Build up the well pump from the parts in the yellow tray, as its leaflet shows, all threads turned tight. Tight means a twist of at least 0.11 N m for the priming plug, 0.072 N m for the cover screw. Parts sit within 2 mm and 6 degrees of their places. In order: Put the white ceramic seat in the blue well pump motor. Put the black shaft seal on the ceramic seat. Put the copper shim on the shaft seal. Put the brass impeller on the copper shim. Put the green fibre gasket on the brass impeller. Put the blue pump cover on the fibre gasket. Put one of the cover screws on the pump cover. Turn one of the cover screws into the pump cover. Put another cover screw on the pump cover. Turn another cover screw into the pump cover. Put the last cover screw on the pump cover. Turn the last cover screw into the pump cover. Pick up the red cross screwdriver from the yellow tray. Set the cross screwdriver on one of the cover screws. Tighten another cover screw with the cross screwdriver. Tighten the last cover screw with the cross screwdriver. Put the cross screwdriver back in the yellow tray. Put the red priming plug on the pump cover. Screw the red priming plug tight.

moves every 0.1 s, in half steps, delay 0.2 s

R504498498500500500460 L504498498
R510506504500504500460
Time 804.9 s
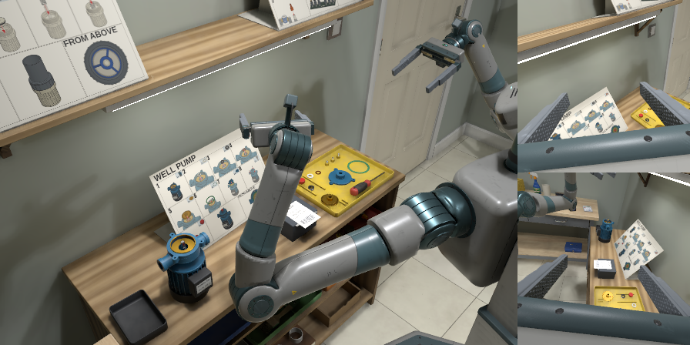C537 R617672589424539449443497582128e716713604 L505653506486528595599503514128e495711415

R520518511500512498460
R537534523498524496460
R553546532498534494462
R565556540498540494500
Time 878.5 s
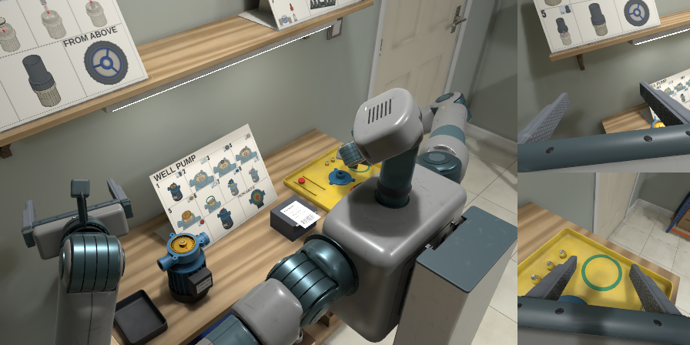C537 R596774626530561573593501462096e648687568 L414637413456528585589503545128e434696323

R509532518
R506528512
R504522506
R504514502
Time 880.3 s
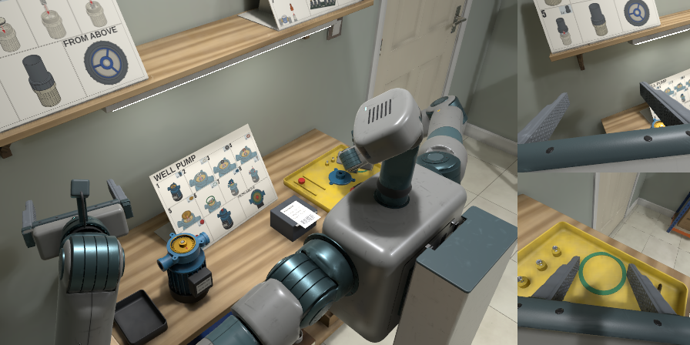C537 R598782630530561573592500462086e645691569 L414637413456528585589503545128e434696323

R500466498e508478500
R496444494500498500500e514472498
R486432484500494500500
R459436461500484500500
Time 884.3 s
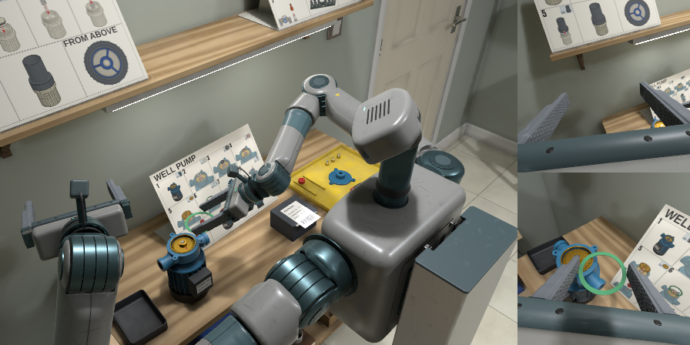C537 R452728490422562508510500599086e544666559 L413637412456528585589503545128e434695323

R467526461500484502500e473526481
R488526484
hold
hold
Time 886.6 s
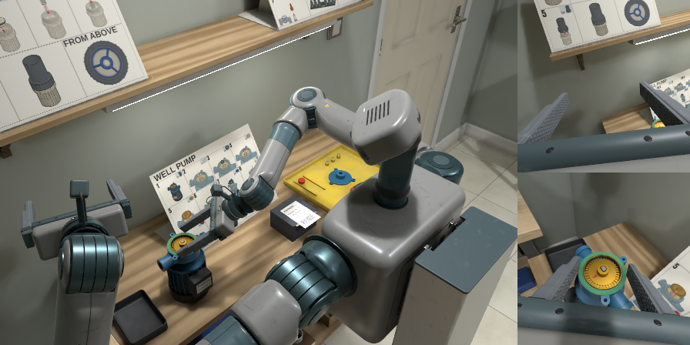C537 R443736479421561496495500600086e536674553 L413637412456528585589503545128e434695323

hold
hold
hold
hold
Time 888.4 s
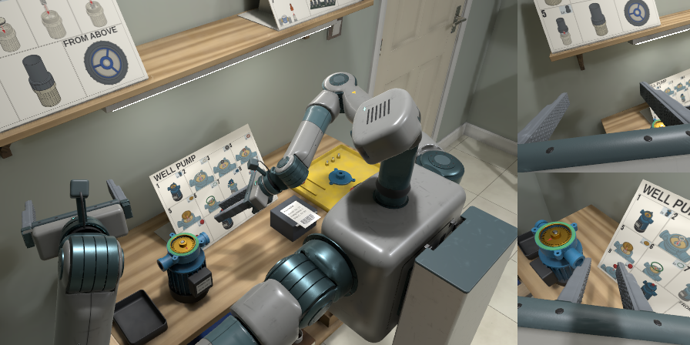C537 R470734507424564512517502599046e563670570 L413637412456528585589503545128e434696323

R576538618498524496500e615520524
R582540615498522496500e623522520
R586538611498522496500e625518514
R593536607500522496500e624514508
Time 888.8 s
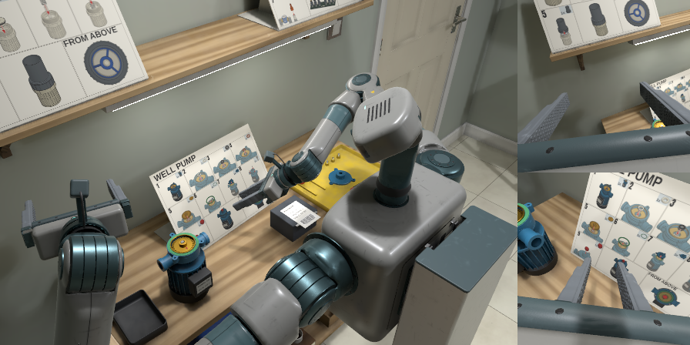C537 R483740527428566522531502595046e583674576 L413637412456528585589503545128e434696324

R597534603500522496500e624512502
R603532599500522496500e630512496
R607528595498522498500e634510488
R613528591498522498500e633508480
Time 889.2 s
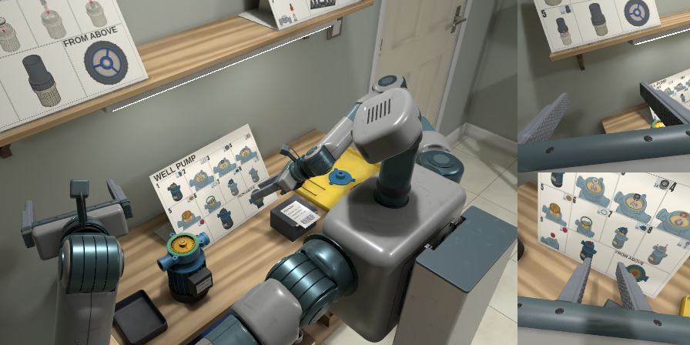C537 R497747546433568530543502590046e605677578 L413637412456528585589503545128e434696323

R617526584498522496500e627504474
R621524580500522496500e627502468
R624522574498522496500e623504458
R626518570498524496500e623506452
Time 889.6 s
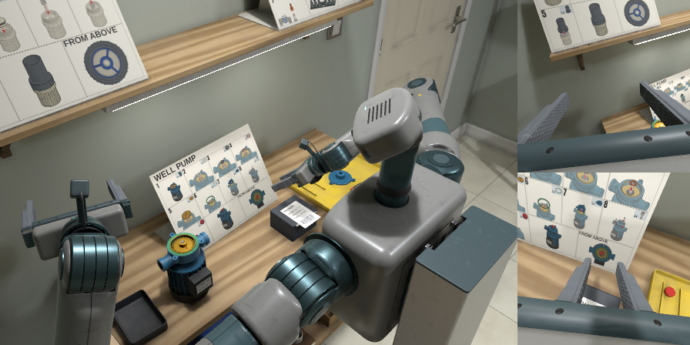C537 R515752562438569537554502584046e628678575 L414637412456528585589503545128e434696324

R628516568498524496500e618504446
R624520574498524496500e610500445
R619524582500524496500
R613528591500524496500
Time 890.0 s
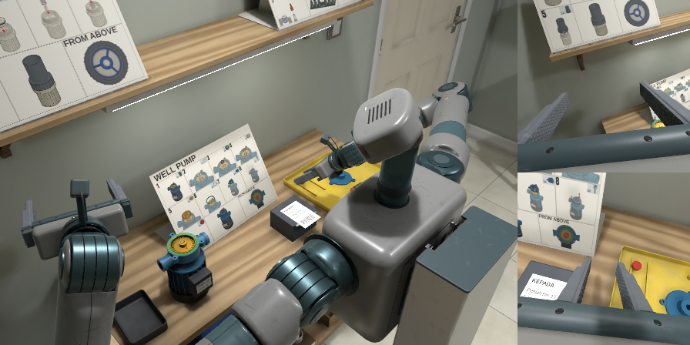C537 R536756574445571544565502576046e650679568 L414637413456528585589503545128e434696323

R609530593498524496500
R607530595498524496500
R605530593498524496500
R597532585500522496500
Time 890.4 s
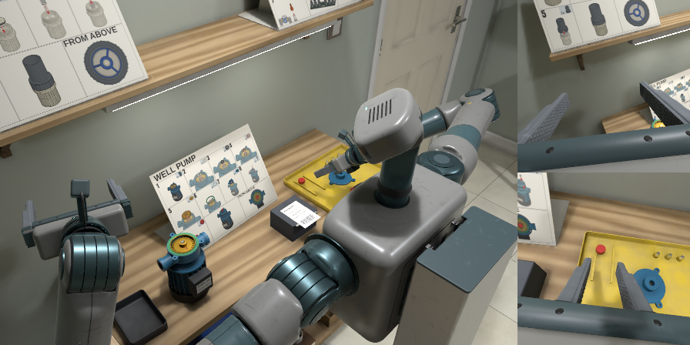C537 R555760589453572551575501567046e666680559 L414637413456528585589503545128e434696323

R582536573500518498500
R558542550500512498500
R533542529500508498500
R514530512
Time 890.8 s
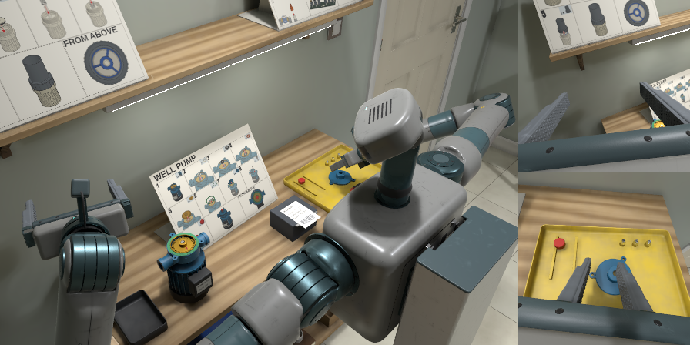C537 R572766604461574555582500557046e673680553 L414637413456528585589503545128e434696323

R506514502
hold
hold
hold
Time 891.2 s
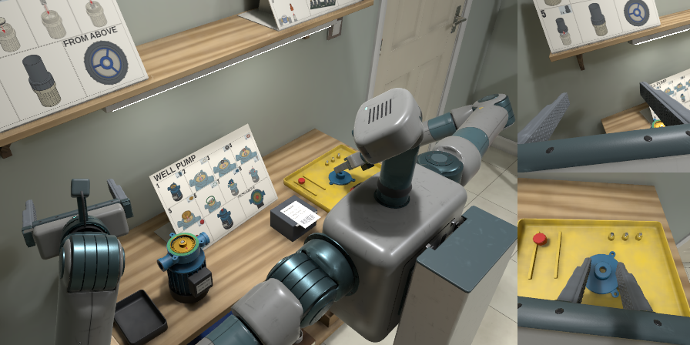C537 R576772608464574557584500554046e673681553 L414637413456528585589503545128e434696323

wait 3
R500498498
R498498498
hold
hold
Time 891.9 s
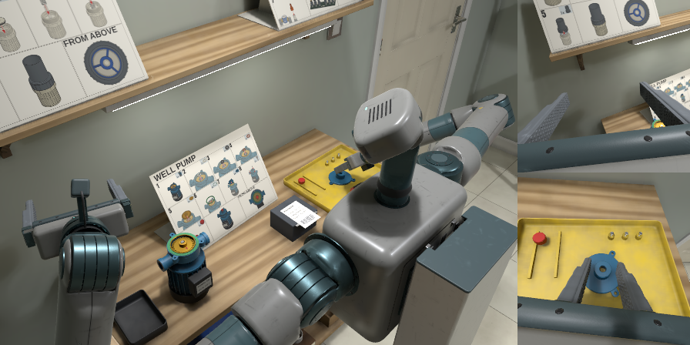C537 R576772608464574557584500554046e672681553 L414637413456528585589503545128e434696323

hold
R500510506
R498520512
R496528512
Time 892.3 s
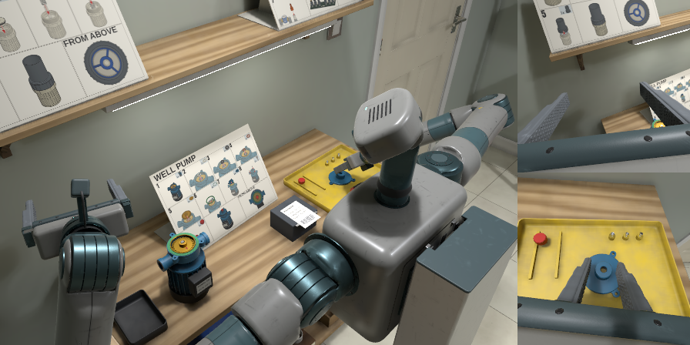C537 R575772608464574557584500554046e672681554 L414637413456528585589503545128e434696323

R496528510
R498526506
R500524502
hold
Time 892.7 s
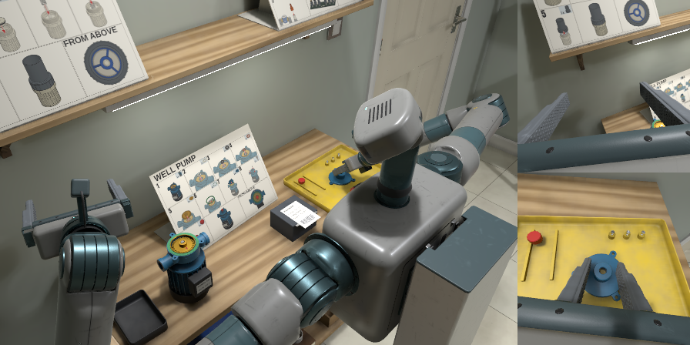C537 R575777610464574557584500554046e670682556 L414637413456528585589503545128e434696323

R500506500
hold
R500500498500500500485
hold
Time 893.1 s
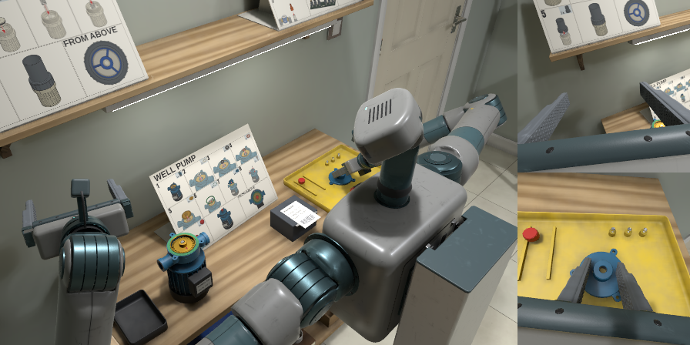C537 R575779611464574557584500554046e668683557 L414637413456528585589503545128e434696323

hold
hold
R502498498500500500493
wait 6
R502482498
R502464498
R496440494500498502500
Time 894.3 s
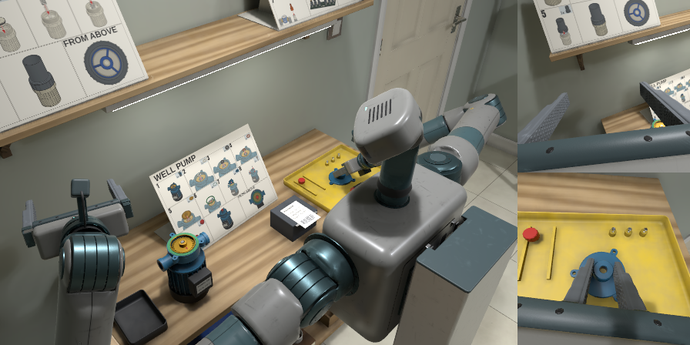C537 R575779611464574557584500554036e668683557 L414637413456528585589503545128e434696323

R486430484
R461426459500494500500
R434434434500492500500
R413444417500490500500e463494531
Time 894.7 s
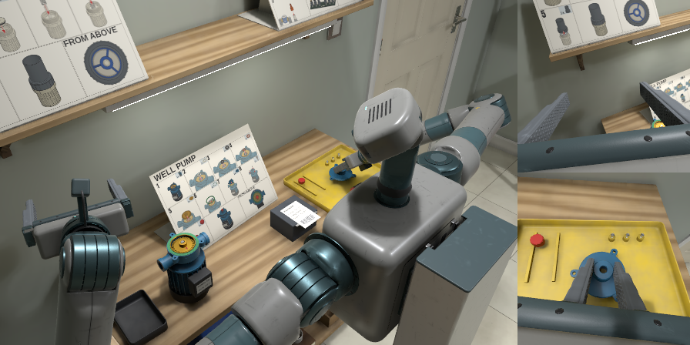C537 R574772610464574556584500554036e671681554 L414637413456528585589503545128e434696323

R405452409500488500500e445492542
R403454407500488502500
R403454405500488502500
R401456407500488500500
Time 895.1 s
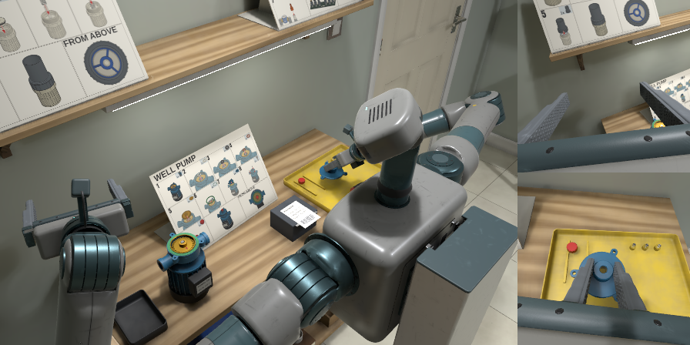C537 R561762597461575554581500558036e666680558 L414637413456528585589503545128e434696323

R395458413500488500500e390494557
R388462423500488500500e376492558
R382464430500486502500e368484554
R382464432500488502500
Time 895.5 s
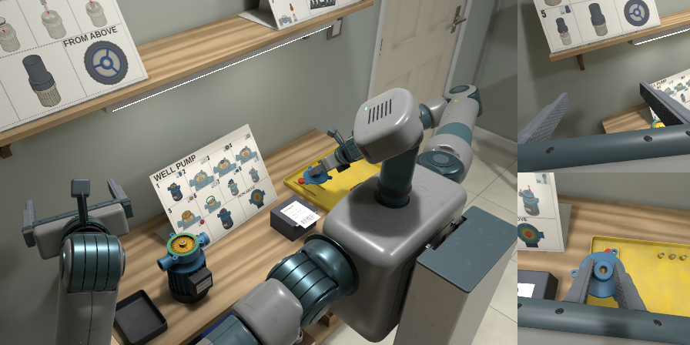C537 R544755582458575551577500564036e651680567 L414637413456528585589503545128e434696323

R386462428500488502500
R389458421500488502500e355484531
R393458415500488502500e353478521
R399456411500488502500e350476511
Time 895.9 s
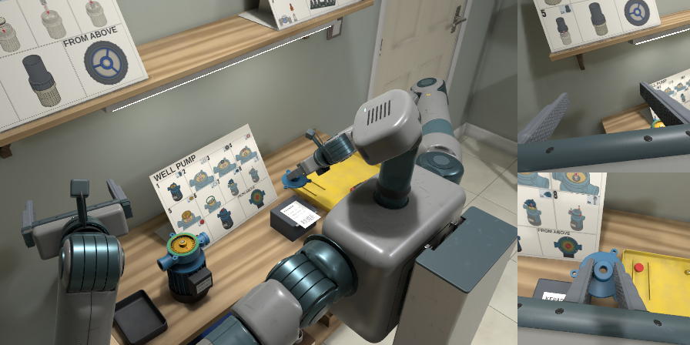C537 R524750570454574548572500569036e628677575 L413637413456528585589503545128e434696323

R405456407500488500500e352478505 Le500502500
R411452401500488500500e356478495
R417452397500488500500e358472486
R423450390500488502500e357470476
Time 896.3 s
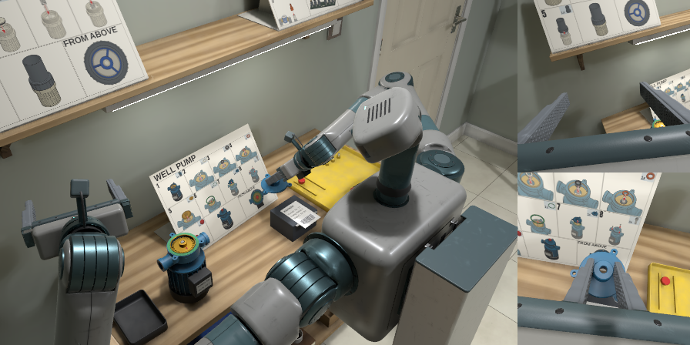C537 R506743555451574545568500574036e603673578 L413637413456528585589503545128e434696324

R428450388500488502500e361468468
R436450384500488502500e365468460
R438450384500488502500e368466452
R430454388500488502500e372468446
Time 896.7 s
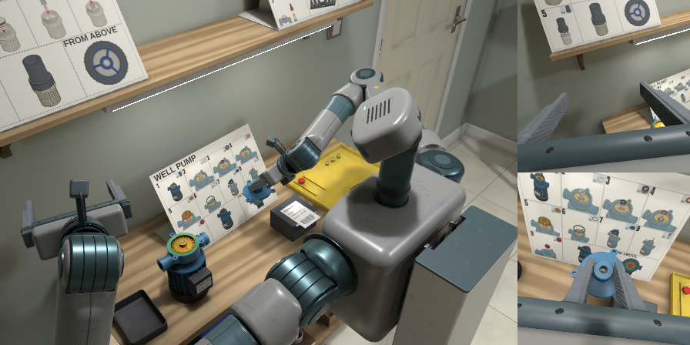C537 R492735537448574542563500578036e578669574 L413637412456528585589503545128e434696323

R419460395500486500500e380472444
R409468399500486500500e384480438
R405474401500486500500e390486433
R403480401500488502500e394492429
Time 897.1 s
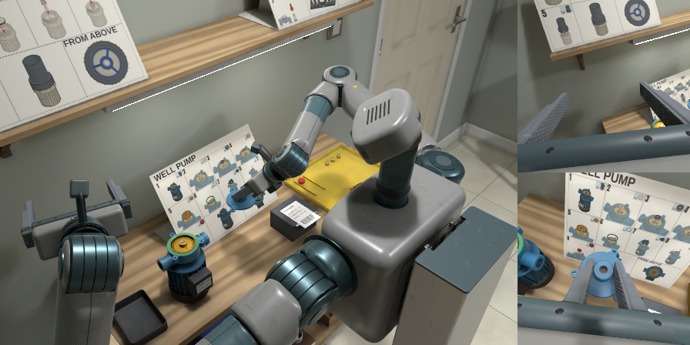C537 R480728518445574538557500582036e556663566 L413637412456528585589503545128e434695323

R403486401500488502500e398496423
R403492401500488502500e403502421
R405498401500488502500e412508423
R409502407498488502500e419512420
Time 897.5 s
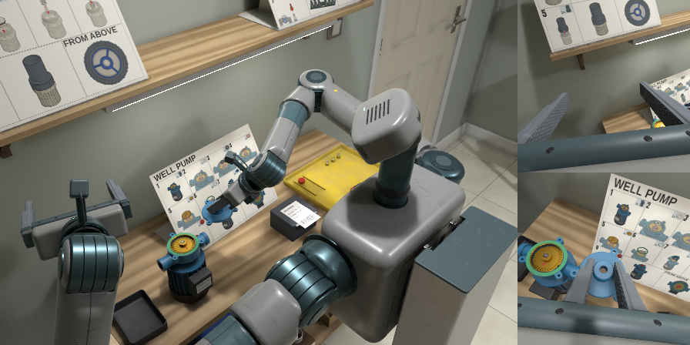C537 R463725501443574534551499586036e538661553 L413637412456528585589503545128e434695323

R417506415498488502500e432512428
R442518440
R467528463
R488524486
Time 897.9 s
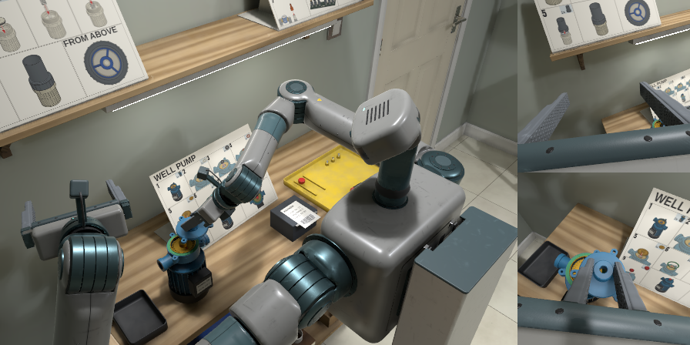C537 R447725484441575530545500589036e524662540 L413637412456528585589503545128e434695323

R498512496500498502500
hold
hold
hold
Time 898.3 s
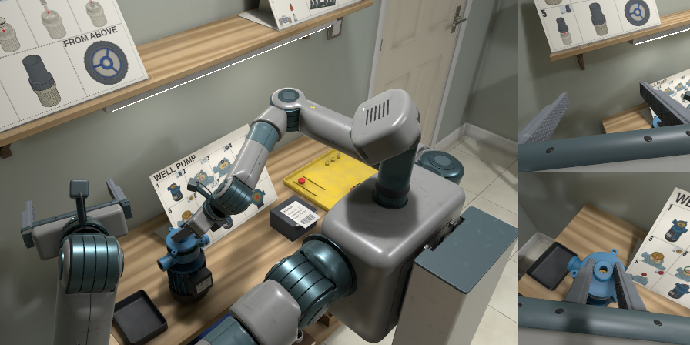C537 R442729480440574529543500590036e520665536 L413637413456528585589503545128e434695323

R504498500
R504502500
R504506500500502500500
R504508500
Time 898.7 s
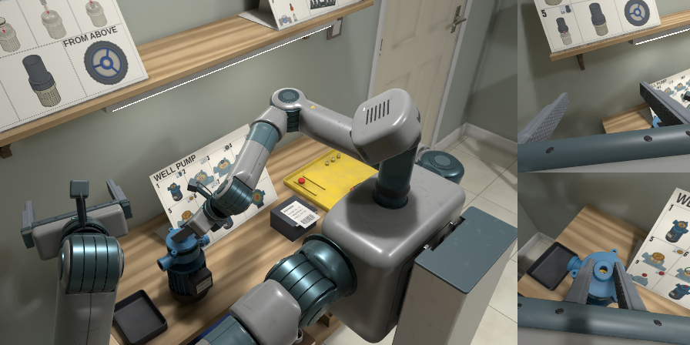C537 R442730480439574528543500590036e520665536 L413637412456528585589503545128e434695323

R504508500
R504508500
R504508500
R502510500
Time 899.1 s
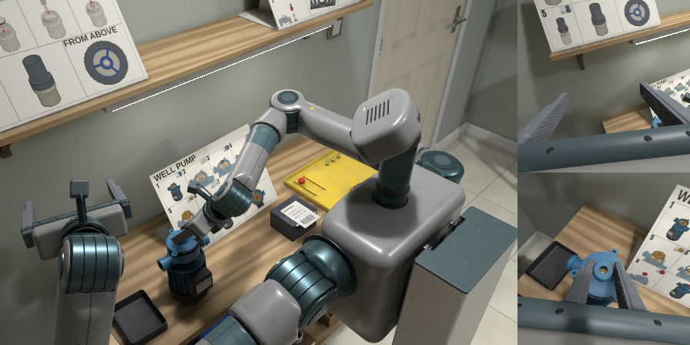C537 R442731480440574529544500590036e519667536 L413637412456528585589503545128e434695323

hold
R502502498
hold
hold
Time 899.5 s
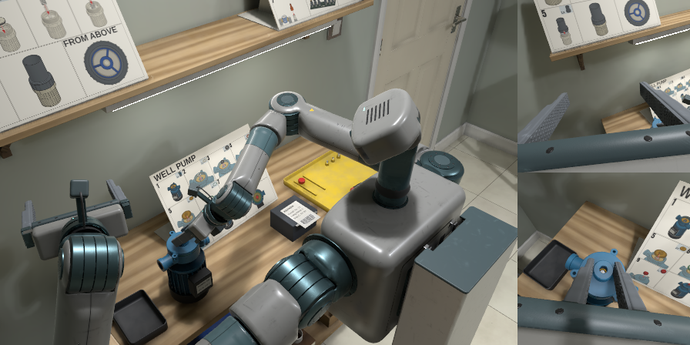C537 R442733480440574529544500590036e519668536 L413637412456528585589503545128e434695323

R504496500500500500500
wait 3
R502498500500500500510
R502498500500500500509
hold
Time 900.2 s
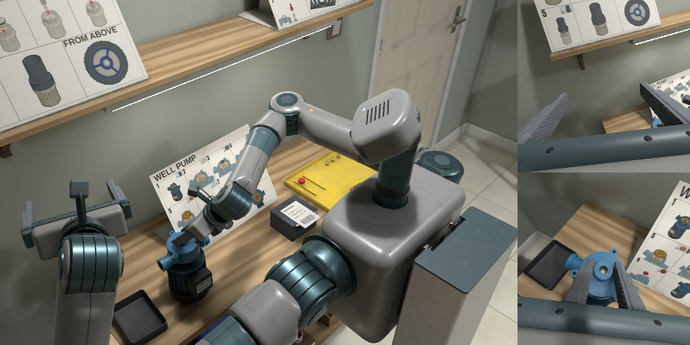C537 R442733480440574529544500590036e519668535 L413637412456528585589503545128e434695323

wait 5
R504498502
hold
hold
R504498500
hold
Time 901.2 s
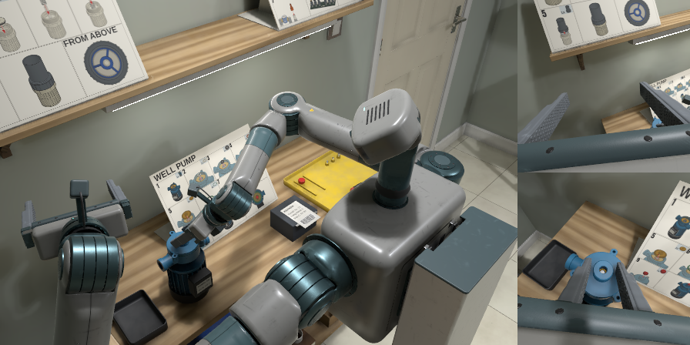C537 R442733480440574529544500590045e519668536 L413637412456528585589503545128e434695323

hold
R504482500
R508466504
R525458523498502498500
R546462549496502494500
R568478578494504492500e568482572
